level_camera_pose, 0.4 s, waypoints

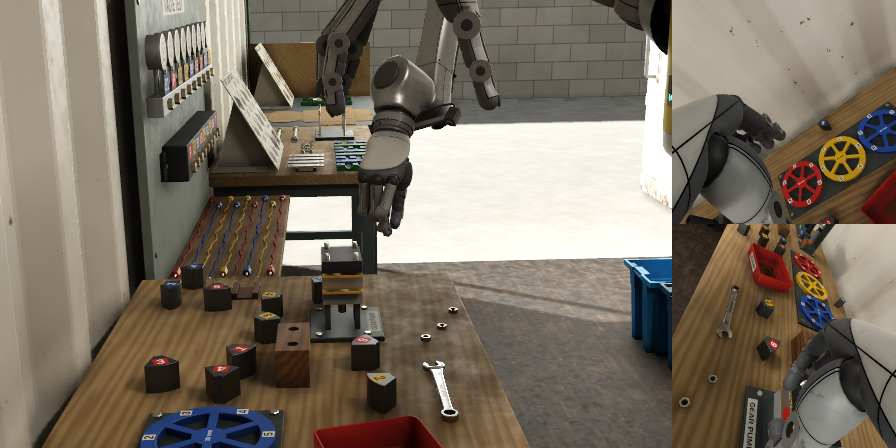R 76 352 1310, 0 100 0, -34 0 -94, 19, tips 16 25 122, 18 73 124, 7 47 81, -11 43 71. L 60 83 730, 0 100 0, 100 0 2, 104, tips 9 10 133, 25 -112 135, 6 -113 135, -11 -113 131. Base. Camera 1349, 0 25 97, 100 2 0
R519588578500600500466500406019t500500500i500500500m500500500r500500500 L515521433500600500600500502104t500500500i500500500m500500500r500500500 B500500500

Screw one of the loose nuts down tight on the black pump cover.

R526590580500600500517500402012t501504500i500496500m500500501 L515521432
